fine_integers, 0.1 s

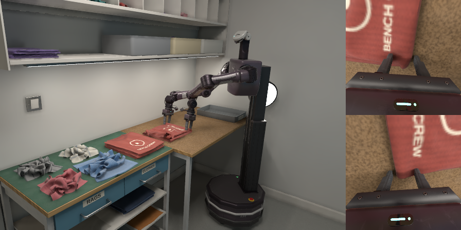R 631 -148 825, 11 13 -99, 65 74 17, 53. L 459 0 826, 12 13 -98, -65 -74 -18, 52. Base. Camera 764 1987 1517, -8 -96 -28, -100 8 3
63067,-14841,82488,10754,28755,2493,5349,45856,-12,82607,-27818,10441,-969,5218,0,0,0

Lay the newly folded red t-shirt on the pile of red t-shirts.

63106,-14836,82304,10756,28755,2494,5350,45935,9,82381,-27823,10442,-967,5215,2,6,-1
